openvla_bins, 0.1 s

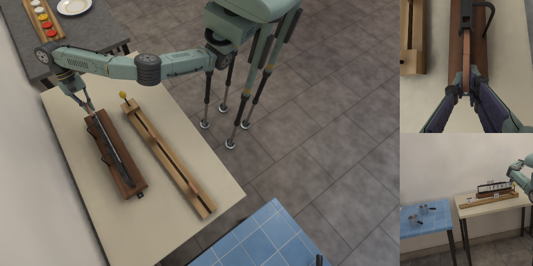R -483 -110 899, 25 74 63, -83 50 -25, 8. Base. Camera 864, 0 -45 -90

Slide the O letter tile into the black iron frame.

132 134 125 128 128 128 1 128 128 128
